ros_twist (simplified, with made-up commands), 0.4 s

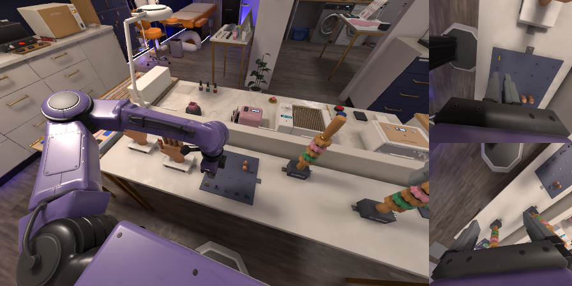R 320 -299 395, 0 0 -100, 50 87 0, 94. L 380 127 112, 0 1 -100, 100 4 0, 13. Base. Camera 123 26 618, 61 22 -76, 34 -94 0

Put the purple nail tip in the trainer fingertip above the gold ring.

right_twist: {linear: {x: 0.000, y: 0.000, z: 0.000}, angular: {x: 0.00, y: 0.00, z: 0.00}}
right_gripper: {position: 0.094}
left_twist: {linear: {x: -0.010, y: -0.027, z: -0.074}, angular: {x: 0.00, y: 0.00, z: 0.00}}
left_gripper: {position: 0.013}
cmd_vel: {linear: {x: 0.000, y: 0.000}, angular: {z: 0.000}}
